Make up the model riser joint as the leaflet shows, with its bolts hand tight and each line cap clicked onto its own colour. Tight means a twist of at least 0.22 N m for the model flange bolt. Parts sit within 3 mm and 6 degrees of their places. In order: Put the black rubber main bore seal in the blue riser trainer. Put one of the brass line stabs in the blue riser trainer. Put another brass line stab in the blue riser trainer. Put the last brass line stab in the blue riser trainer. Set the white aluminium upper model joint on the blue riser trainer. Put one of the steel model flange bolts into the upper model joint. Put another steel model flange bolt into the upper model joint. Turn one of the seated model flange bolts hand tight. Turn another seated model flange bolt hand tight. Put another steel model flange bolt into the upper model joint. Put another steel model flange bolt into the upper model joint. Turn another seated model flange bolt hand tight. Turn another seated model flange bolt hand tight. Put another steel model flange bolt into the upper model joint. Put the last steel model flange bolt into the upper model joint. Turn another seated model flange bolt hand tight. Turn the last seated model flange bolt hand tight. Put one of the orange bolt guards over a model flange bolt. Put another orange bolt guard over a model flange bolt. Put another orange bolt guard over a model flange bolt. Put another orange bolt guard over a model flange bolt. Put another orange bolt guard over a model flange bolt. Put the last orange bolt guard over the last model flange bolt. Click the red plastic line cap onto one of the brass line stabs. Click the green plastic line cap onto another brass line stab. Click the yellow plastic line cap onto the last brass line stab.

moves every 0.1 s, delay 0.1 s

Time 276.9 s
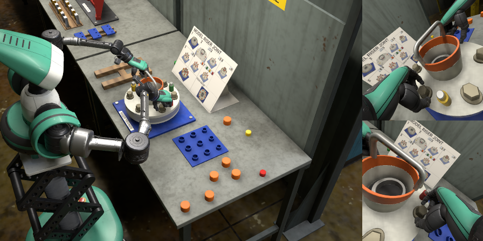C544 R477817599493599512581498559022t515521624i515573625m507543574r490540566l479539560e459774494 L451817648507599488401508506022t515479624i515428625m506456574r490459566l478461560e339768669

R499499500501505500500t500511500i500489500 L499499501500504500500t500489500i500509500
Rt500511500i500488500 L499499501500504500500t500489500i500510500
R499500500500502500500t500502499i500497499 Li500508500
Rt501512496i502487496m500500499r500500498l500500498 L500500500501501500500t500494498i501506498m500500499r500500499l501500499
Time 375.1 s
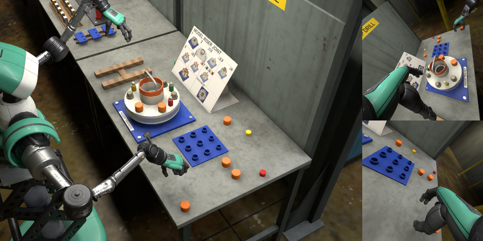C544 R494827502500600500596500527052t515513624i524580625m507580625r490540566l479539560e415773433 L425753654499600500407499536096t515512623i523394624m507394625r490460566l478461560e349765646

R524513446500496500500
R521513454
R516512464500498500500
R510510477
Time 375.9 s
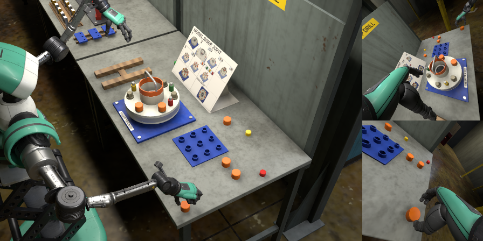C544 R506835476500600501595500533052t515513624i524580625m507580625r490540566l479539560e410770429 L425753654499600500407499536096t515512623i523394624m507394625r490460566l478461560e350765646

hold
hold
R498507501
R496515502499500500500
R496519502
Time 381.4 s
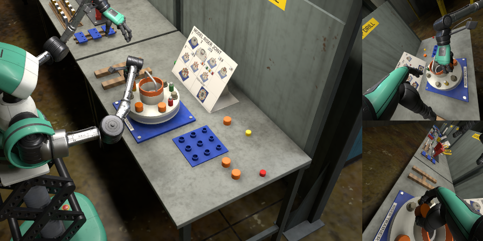C544 R439797618499600500466500594030t515525624i524568625m506573625r490543555l478542551e431772520 L425753654499600500407499536096t515512623i523394624m507394625r490460566l478461560e350765646

R496524508
R499515502
R501507500
R500502500500500500500m500489496
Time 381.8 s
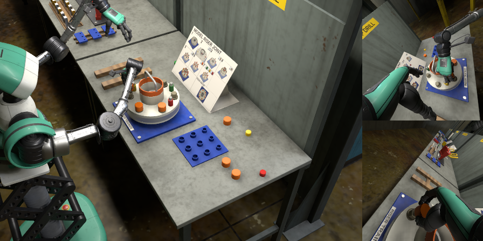C544 R436806624500600500460500592030t515525624i524568625m506573625r490543555l478542551e427776525 L425753654499600500407499536096t515512623i523394624m507394625r490460566l478461560e350765646

hold
hold
hold
hold
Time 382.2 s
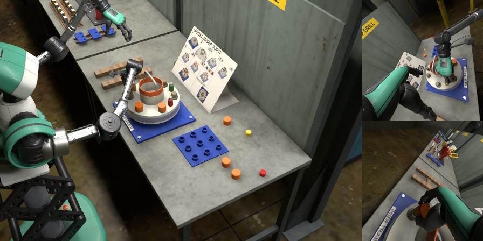C544 R436807624500600500460500592030t515525624i524567625m507572625r490543555l478542551e427776525 L425753654499600500407499536096t515512623i523394624m507394625r490460566l478461560e350765646

hold
R500500499
R498502499
R497504499
R497505499
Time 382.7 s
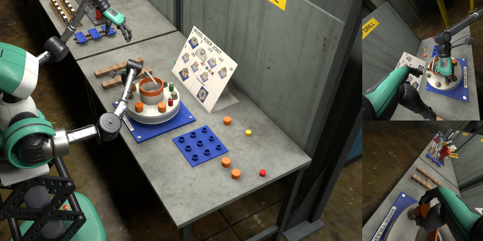C544 R436807624500600500460500592030t515525624i524567625m507572625r490543555l478542551e427776524 L425753654499600500407499536096t515512623i523394624m507394625r490460566l478461560e350765646

R498505499
R499505500
R500505500
R500506500
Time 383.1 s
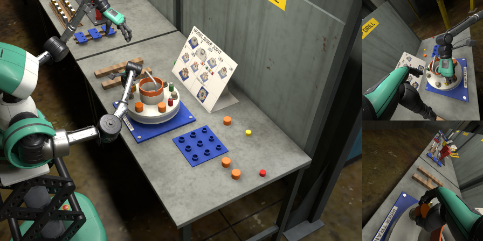C544 R435810623500600500460500592030t515525624i524567625m507572625r490543555l478542551e427778524 L425753654499600500407499536096t515512623i523394624m507394625r490460566l478461560e350765646

R500506500
R500505500
R500505500
R500507500
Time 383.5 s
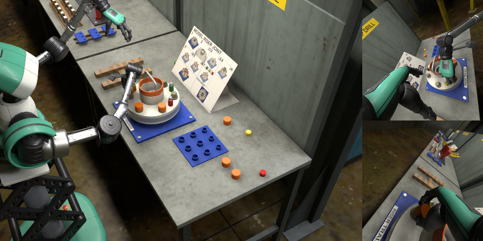C544 R435812623500600500460500592030t515525624i524567625m507572625r490543555l478542551e427779524 L425753654499600500407499536096t515512623i523394624m507394625r490460566l478461560e350765646

R500506500
R500505500t500517495m499489496
R500505500
R500505500i499495499
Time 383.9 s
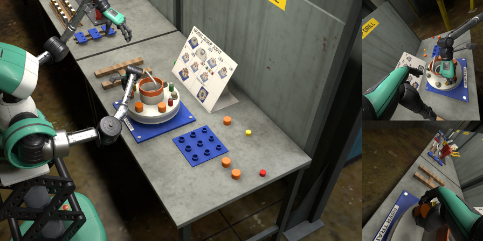C544 R435814623500600500460500592030t516525624i524567625m506572625r490543555l478542551e427780523 L425753654499600500407499536096t515512623i523394624m507394625r490460566l478461560e350765646

R500504500t500518495
hold
R500501500
hold
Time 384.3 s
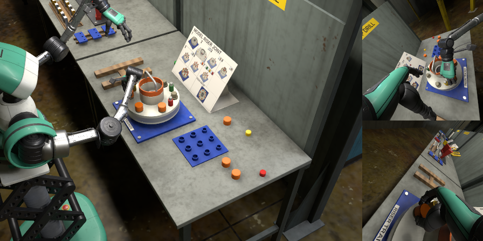C544 R435816623500600500460500592030t516525624i524567625m506572625r490543555l478542551e427781523 L425753654499600500407499536096t515512623i523394624m507394625r490460566l478461560e350765646

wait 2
R500499501t499514497i499496499m501491497
Rt500505499i500498500m500496499
R500498500t500499500i500501500m500501500
R500497500
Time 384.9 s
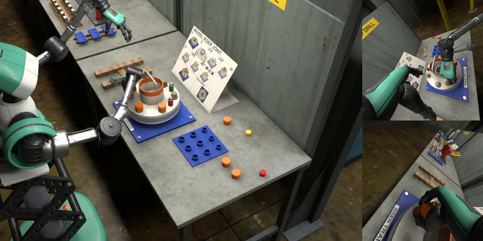C544 R435816623500600500460500592031t516524624i524568625m506572625r490543555l478542551e427781523 L425753654499600500407499536096t515512623i523394624m507394625r490460566l478461560e350765646

R500493500t500499500i500502500m500502500
R501487499t500498500i500503500m500502500
R504475492500501500500t500495500i500507500m500505500r500499501l500500501e507487493
R509466482500503500500t499492500i500509500m500507500r500498504l500499503
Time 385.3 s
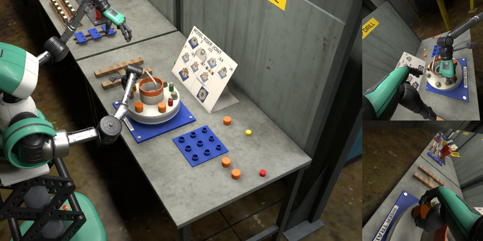C544 R435812623500600500460500592036t516522624i524571625m506575625r490543555l478542551e427780523 L425753654499600500407499536096t515512623i523394624m507394625r490460566l478461560e350765646

R517469466500506500500m500505500r500497505l501497504
R524478453500508500500m500501500r500498506l500499504
R528488446500508501500i500502500l500500502
R528494444499508501500l500500502e512503449
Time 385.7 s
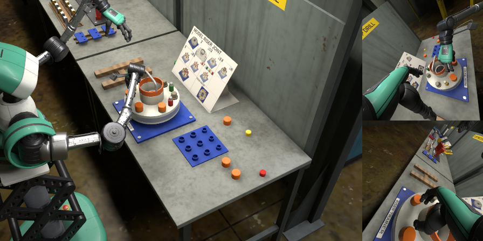C544 R443800608501600501469499595050t515514624i524579625m506580625r490540562l478540555e434777511 L425753654499600500407499536096t515512623i523394624m507394625r490460566l478461560e350765646

R528498445499509501500r500500502e508503448
R528502445499509501500r500500502l501500502e504504449
R528508445499509500500r500500502e500506450
R527513446500508500500r500500502l500500502e496506451
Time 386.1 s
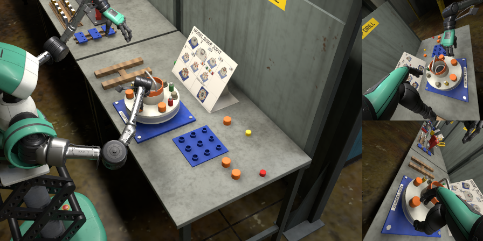C544 R455800584500600500481500598051t515514624i524580625m506580625r490540564l478540557e437778489 L425754654499600500407499536096t515512623i523394624m507394625r490460566l478461560e350765646

R525523450500508501500l500500502
R521532456499507501500
R515536470499504500500
R508534484500502500500
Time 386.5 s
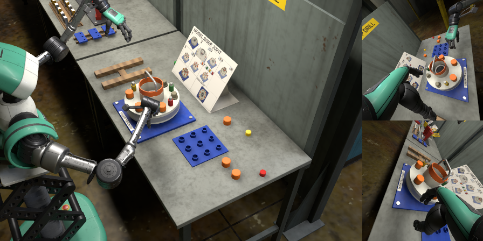C544 R465811564500600500492500600051t515514624i524580625m506580625r490540566l478540559e435782470 L425753654499600500407499536096t515512623i523394624m507394625r490460566l478461560e350765646

R503526494
R501516498
R500506499l500499500
hold
